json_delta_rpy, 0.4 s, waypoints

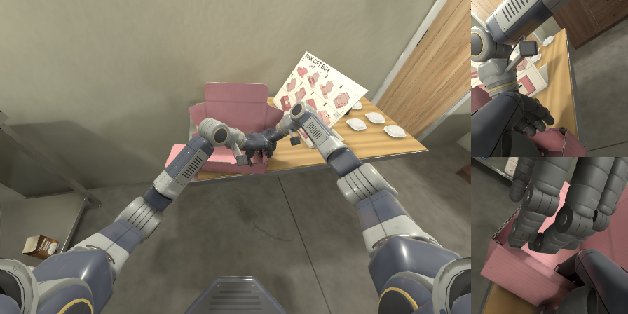R 623 -126 795, 0 -3 -100, 12 99 -3, 9, tips 15 36 124, 21 59 125, 4 60 125, -12 63 121, -28 61 109. L 532 -89 871, 9 -20 -98, -42 88 -22, 56, tips 15 -11 124, 21 -83 125, 4 -82 125, -12 -82 122, -28 -85 109. Base. Head 0 49. Camera 112 -1 1365, 66 0 -75, 0 -100 0

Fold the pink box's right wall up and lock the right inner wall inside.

{"right": {"position": {"x": 11.3, "y": -0.2, "z": 0.2}, "grip": 0.07, "thumb": {"thumb_x": 0.0, "thumb_y": 1.0, "thumb_z": 0.0}, "index": {"index_x": 0.0, "index_y": -2.0, "index_z": 0.0}, "middle": {"middle_x": 0.5, "middle_y": -1.0, "middle_z": -0.9}, "ring": {"ring_x": 0.0, "ring_y": -0.1, "ring_z": 0.0}, "little": {"little_x": 0.8, "little_y": -0.9, "little_z": 0.0}}, "left": {"position": {"x": 12.6, "y": -2.7, "z": -18.8}, "thumb": {"thumb_x": -0.5, "thumb_y": 0.2, "thumb_z": 0.2}, "index": {"index_x": 0.2, "index_y": 0.0, "index_z": 0.1}, "ring": {"ring_x": 0.0, "ring_y": -0.2, "ring_z": 0.0}, "little": {"little_x": 0.6, "little_y": -0.1, "little_z": 0.0}}, "base": {"forward": 0.0, "left": -0.1, "turn_left": 0.0}}
